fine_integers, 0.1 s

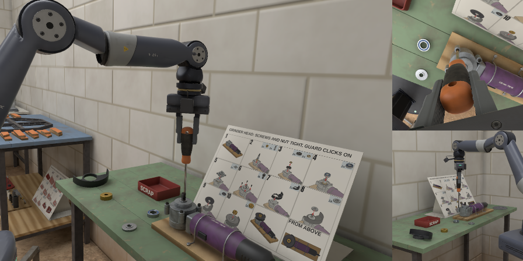R 586 139 247, 1 0 -100, 91 -41 1, 31. Camera 348 -617 411, 32 93 -17, 95 -32 6
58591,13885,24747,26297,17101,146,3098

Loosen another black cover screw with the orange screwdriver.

58615,13904,24488,21162,23137,19,45
